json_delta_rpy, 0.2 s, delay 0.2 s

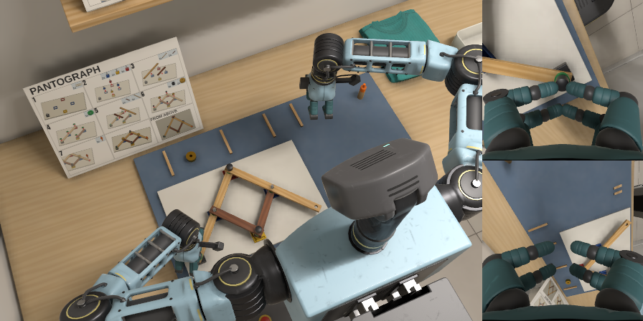R 472 -146 1047, 0 0 -100, -94 34 0, 18, tips 19 -17 109, 19 17 109, -19 17 109, -19 -17 109. L 278 289 873, 0 -2 -100, -86 51 -1, 8, tips 19 12 106, 19 -13 105, -19 -6 107, -19 6 107. Base. Camera -139 309 2242, 41 -16 -90, -39 -92 -1

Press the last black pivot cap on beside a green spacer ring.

{"left": {"position": {"x": 0.2, "y": -0.2, "z": 6.4}, "grip": 0.00}}
